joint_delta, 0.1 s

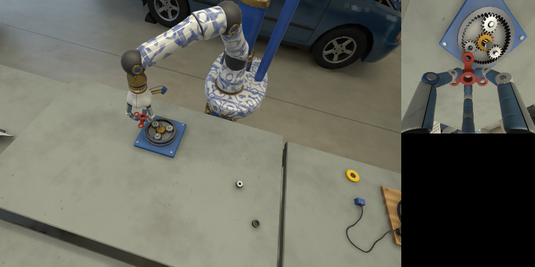R joints 12 34 -33 83 19 68 -59, 493 -285 118, 2 -1 -100, 98 20 2, 26, tips 0 -21 146, 18 11 146, -19 11 146. Torso joints 511. Base. Camera 937 18 774, -56 -8 -82, -29 95 11

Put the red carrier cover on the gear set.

R423465459557503492603485t500512495i485492492m516491492 B500500500
